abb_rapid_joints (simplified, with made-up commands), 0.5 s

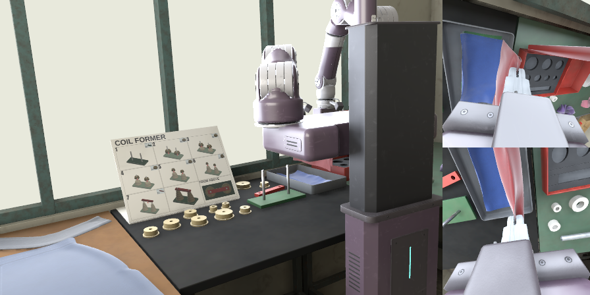R joints 7 12 44 100 0 24 -12, 384 -229 190, -1 0 -100, 8 -100 0, 2. L joints -35 68 11 37 15 46 33, 559 -217 191, 15 -34 -93, 8 -93 35, 2. Torso joints 788. Base. Camera -832 747 460, 90 -39 -18, -41 -91 -7
T_ROB_R: MoveAbsJ [7.0,11.9,43.9,100.0,0.0,24.4,-11.6], v10, fine, tool0;
T_ROB_R: g_MoveTo 2.4;
T_ROB_L: MoveAbsJ [-35.4,68.2,10.7,37.0,15.0,46.0,32.8], v10, fine, tool0;
T_ROB_L: g_MoveTo 2.3;
Set_torso [788.2];
Set_base [0.0,0.0,0.0];

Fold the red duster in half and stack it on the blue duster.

T_ROB_R: MoveAbsJ [9.6,14.9,44.8,97.9,0.0,22.6,-14.1], v50, fine, tool0;
T_ROB_R: g_MoveTo 0.8;
T_ROB_L: MoveAbsJ [-36.3,71.8,10.2,34.5,16.1,43.0,33.0], v50, fine, tool0;
T_ROB_L: g_MoveTo 0.0;
